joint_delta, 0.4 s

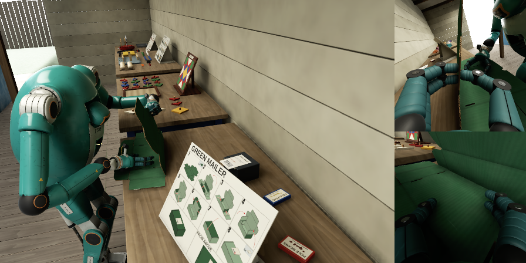R joints 11 40 -50 126 -6 -21 112, 325 4 799, 58 76 -29, 80 -59 9, 92, tips 0 -55 146, 12 54 146, -12 55 146. L joints 6 47 6 108 134 -75 -15, 343 211 943, 7 -100 -1, -92 -6 -39, 0, tips 0 6 128, 12 -9 130, -12 -8 130. Torso joints 457. Base. Camera 618 -1216 1500, -2 91 -42, 100 0 -3

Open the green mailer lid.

R499496499493494492495499t500501499i500500500m500499500 L595539443414541519680500t500485487i500512493m500512494 B500500500
